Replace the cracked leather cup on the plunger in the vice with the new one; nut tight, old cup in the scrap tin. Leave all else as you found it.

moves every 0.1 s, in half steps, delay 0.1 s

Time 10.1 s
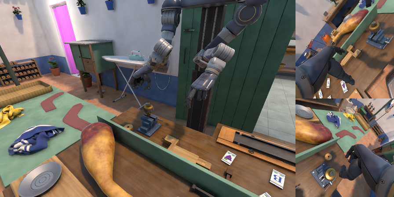C528 R488574421500600500404500528016t517525606i517569607m507544574r490540566l479539560e523558484 L554579396500600500584500554096t515512623i524395624m506394625r490460566l479461559e587548481

R534544500500536500500e554498477
R531540499500534500500e547494478
R524530500500528500500e532494483
R515520503500518500500e519494489
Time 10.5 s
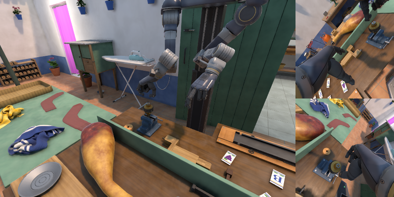C528 R496584421500600500415500553017t517524606i517569607m506544574r490540566l479539560e535557479 L554579396500600500584500554096t515512623i524395624m506394625r490460566l479461559e587548481

R507510502500508500500
R503502500
L503500503
hold
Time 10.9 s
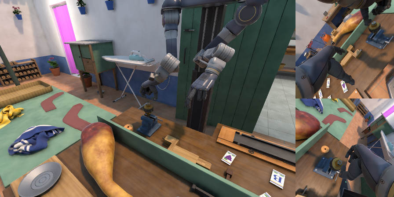C528 R498587421500600500420500560017t517524606i517569607m506544574r490540566l479539560e538556478 L554579396500600500584500554096t515512623i524395624m506394625r490460566l479461559e587548481

hold
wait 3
R503498503 L501498504
hold
hold
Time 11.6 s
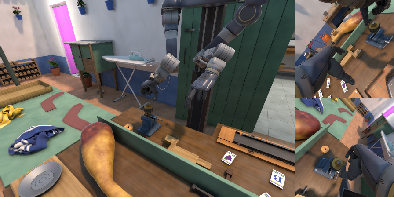C528 R498587421500600500420500560017t517524606i517569607m506544574r490540566l479539560e538556478 L554579396500600500584500554096t515512623i524395624m506394625r490460566l479461559e587548481

hold
R498522501
R494544500499500498500
R496542501
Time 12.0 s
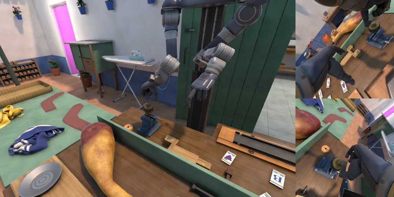C528 R497590421500600500420500560017t517524606i517569607m506544574r490540566l479539560e538557478 L554579397500600500584500554096t515512623i524395624m506394625r490460566l479461559e587548481

R501528502
R501514502
hold
R501498502
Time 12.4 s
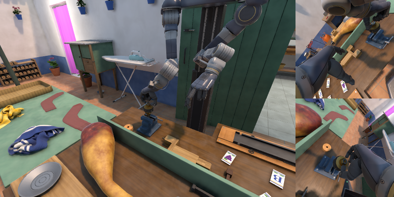C528 R497596421500600500420501560017t517524606i517569607m506544574r490540566l479539560e538557480 L554579397500600500584500554096t515512623i524395624m506394625r490460566l479461559e587548481

Rt501504500i500496500
Rt501505500i500495500
hold
Ri500495500
Rt500501500i501495500
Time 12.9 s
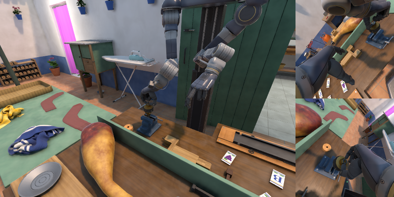C528 R497596421500600500420501560010t517529606i518565608m506543574r490540566l479539560e538557480 L554579397500600500584500554096t515512623i524395624m506394625r490460566l479461559e587548481

Rt500502500i501495500
Rt500503500i501495500
Rt500503500i500501500
Rt500501500i500499499
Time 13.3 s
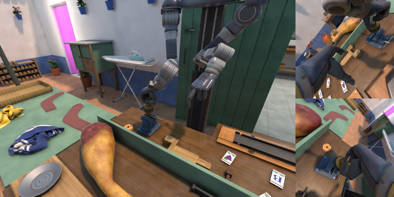C528 R497596421500600500420501560005t517532607i518561608m506543574r490540566l479539560e538557480 L554579397500600500584500554096t515512623i524395624m506394625r490460566l479461559e587548481

Rt500502498i500495497m500500499r500500499l500500499
Rt501506497i501491496m500500497r500500497l501500497
Rt501509496i502489495
Rt501508496m500500497r500500497l501500497
Rt501509496i502489495m500500497r500500497
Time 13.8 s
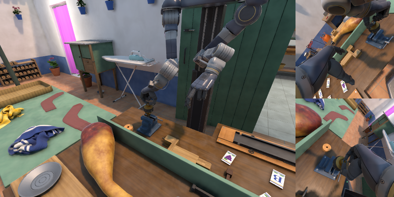C528 R497596421500600500420501560004t518532606i518560608m506544571r490540564l479539557e538557480 L554579397500600500584500554096t515512623i524395624m506394625r490460566l479461559e587548481

Rm500500497r500500497l500500498
Rm500500497r500500497l500500498
hold
R503500500500496500500i502489494m500500497r500500497l500501498
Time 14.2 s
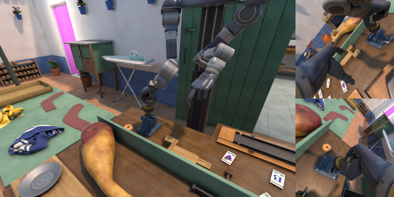C528 R497595421500600500420501560004t518532606i518560608m506544568r491540560l479539555e538557480 L554579397500600500584500554096t515512623i524395624m506394625r490460566l479461559e587548481

R501500502500478500500
R501500502500456500500m500500497r499501498l500501498
R501500502498446501500
R501500502498448501500
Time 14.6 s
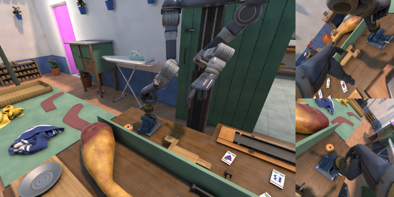C528 R497595421501600500409501541004t518532606i518560608m506544564r490541557l479540552e538559484 L554579397500600500584500554096t515512623i524395624m506394625r490460566l479461559e587548481

R501500502501468502500m500501499r500501499l500501499
R503500500
hold
Rr500502499
hold
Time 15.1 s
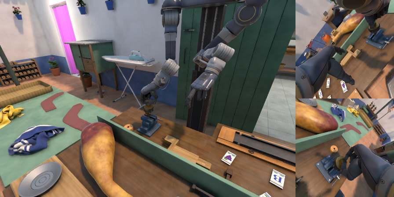C528 R497595421500600500402500522005t518533606i518560608m506545563r490542556l478542551e537562491 L554579397500600500584500554096t515512623i524395624m506394625r490460566l479461559e587548481

hold
R500500500500454500500
R500500500500406500500
R501500502498390501500
R500500500498392501500
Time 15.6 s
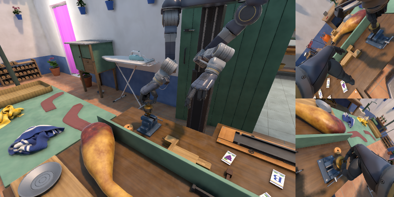C528 R496595421500600500401500488005t518533606i518560608m506545563r490543556l478542551e537564500 L554579397500600500584500554096t515512623i524395624m506394625r490460566l479461559e587548481

R500500500500400500500
R503500500498408501500
R503500500498410501500
R503500500498412501500
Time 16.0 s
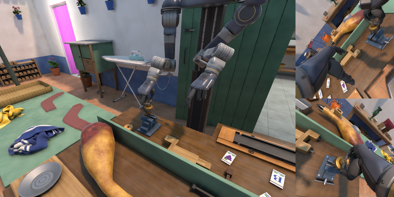C528 R496595421501600500436500423005t518533606i518560608m506545563r490543556l478542551e539565512 L554579397500600500584500554096t515512623i524395624m506394625r490460566l479461559e587548481

R503500500498412501500
R503500500500406500500
R503500500500402500500
R503500500498396501500
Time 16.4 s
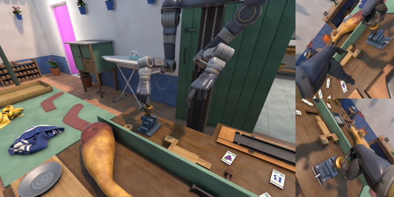C528 R496595420501600500500500400005t518533606i518560608m506545563r490543556l478542551e536564506 L554579397500600500584500554096t515512623i524395624m506394625r490460566l479461559e587548481

R503500500498392501500
R504500502498390501500e438470422
R506500500500390503500t499509496
R506500500501390502500
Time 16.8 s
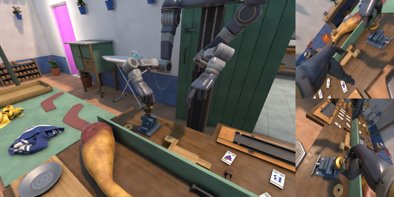C528 R496595420501600499572499431005t518533606i518560608m506545563r490543556l478542551e524560490 L554579397500600500584500554096t515512623i524395624m506394625r490460566l479461559e588548481

R504500502500392500500
R503500503500404500500
R503500503498420501500
R504500502498430501500t500508496e465466472
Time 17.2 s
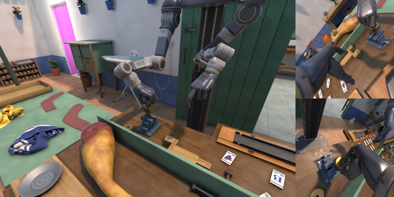C528 R497595420500600500600500504005t517533606i518560608m506545563r490543556l478542551e512550476 L554579397500600500584500554096t515512623i524395624m506394625r490460566l479461559e588548481

R501500502500452500500t500504499i501495498
R501500502500480500500t500499500i500501500
R501500502498526501500t500498500i500502500e497510515
R500500500498572501500t500497500i500503500
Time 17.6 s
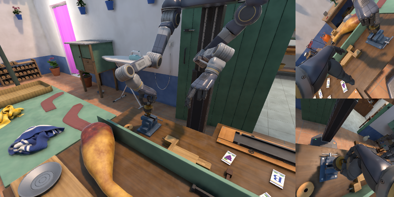C528 R497595420500600500592500539005t517532606i518561609m506545563r490543556l478542551e507545472 L554579397500600500584500554096t515512623i524395624m506394625r490460566l479461559e588548481

R498500501499596498500t500495502i499504500
R500498503499600498500t500496500i499505499m500499504r500499502l500499502
R500498503500600500500t500498499m500500506r500498506l500499503
R500500503500602500500i500501500m500500506r500499504l501497504
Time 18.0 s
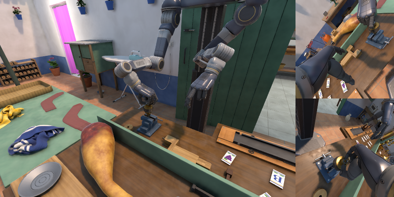C528 R496595420500600500597500476012t517527607i517565608m506544564r490543556l478541552e513554483 L554579397500600500584500554096t515512623i524395624m506394625r490460566l479461559e587548481

R501500502500602500500m500500506r500497504l501499505
R500498503500600500500m500499505r500498504
R501498504500600500500l500500503
R503500503500600500500m500500502r500500502
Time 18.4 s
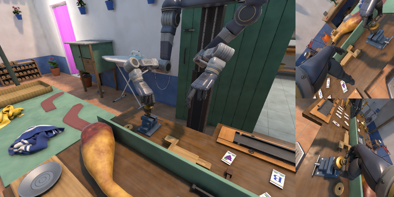C528 R496595420500600500553500415013t517527606i517567608m506544572r490539563l479539557e527562496 L554579397500600500584500554096t515512623i524395624m506394625r490460566l479461559e587548481

R503500503500596500500r500500502l500500502
R503498503500594500500
R504498502500592500500r500501501
R504498502500588500500
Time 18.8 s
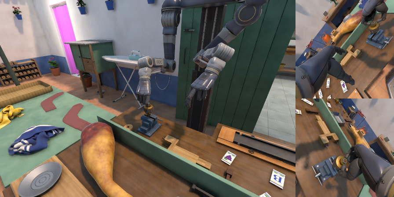C528 R496595421500600500481500402013t517527606i517567608m506543574r490539565l478539560e537565509 L554579397500600500584500554096t515512623i524395624m506394625r490460566l479461559e587548481

R503500500500588500500
R503500500500592500500
R504500502500596500500
R504498502500600500500
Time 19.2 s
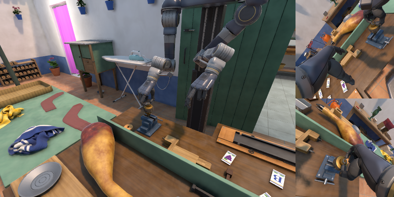C528 R496595421501600500424501435013t517527606i517567608m506544574r490540566l478539560e538565511 L554579397500600500584500554096t515512623i524395624m506394625r490460566l479461559e587548481

R501498502500602500500
R503498500500602500500
R503500500502602499500
R504500502502602499500
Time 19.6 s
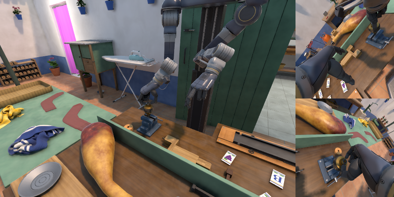C528 R496595421500600499400500506013t517527606i517567608m506544574r490540566l478539560e535563496 L554579397500600500584500554096t515512623i524395624m506394625r490460566l479461559e587548481

R504498502502592499500t501505500i501494499
R503498500502556499500
R501498502502520499500i500495500
Ri499500500
